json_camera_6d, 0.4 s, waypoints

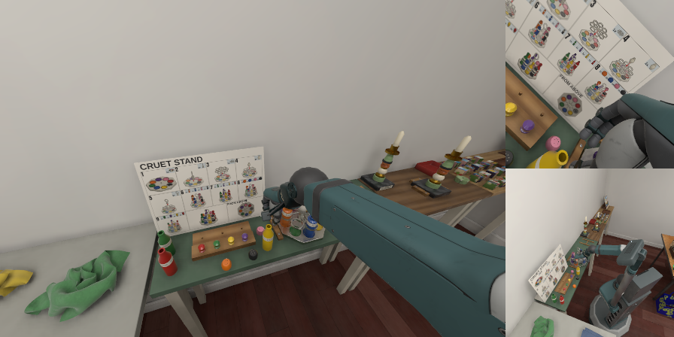R 59 149 527, 0 83 56, -31 -53 79, 29, tips 15 25 125, 23 69 126, 7 68 126. Base. Camera 571, 0 -83 -55
{"arm": {"position": [0.059, 0.149, 0.527], "rotation": [-0.950, 0.177, -0.256, -0.312, -0.529, 0.789], "gripper": 0.029, "thumb": [0.015, 0.025, 0.125], "index": [0.023, 0.069, 0.126], "middle": [0.007, 0.068, 0.126]}, "base": [0.000, 0.000, 0.000]}

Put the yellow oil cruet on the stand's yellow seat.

{"arm": {"position": [0.051, 0.166, 0.531], "rotation": [-0.949, 0.177, -0.262, -0.316, -0.525, 0.790], "gripper": 0.029, "thumb": [0.015, 0.025, 0.125], "index": [0.023, 0.069, 0.126], "middle": [0.007, 0.068, 0.126]}, "base": [0.000, 0.000, 0.000]}
